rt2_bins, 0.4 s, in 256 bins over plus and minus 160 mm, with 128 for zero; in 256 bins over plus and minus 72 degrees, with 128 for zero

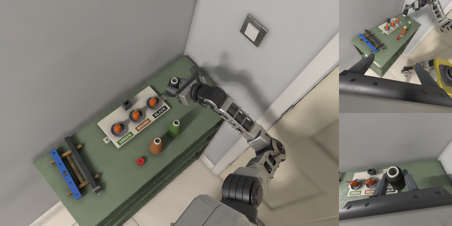R 340 -573 159, 72 -33 -61, -42 -91 0, 41. L 409 73 278, -5 -79 -62, -100 3 4, 110. Camera 270 7 1179, 4 -41 -91, -94 -31 10

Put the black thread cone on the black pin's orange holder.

0 170 154 132 127 128 139 180 128 128 128 128 128 128 0
